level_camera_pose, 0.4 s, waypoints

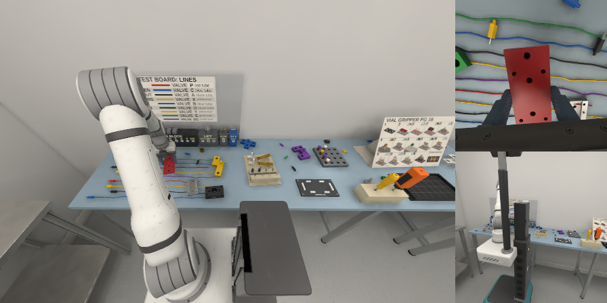R -317 632 535, 0 100 0, 98 0 22, 56. Base. Head -90 46. Camera 738, 0 72 70, 100 0 0
R421658384500600500598500522056 B500500500 E500500

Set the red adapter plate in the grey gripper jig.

R421658384500600500598500522046 B465500500 E501500
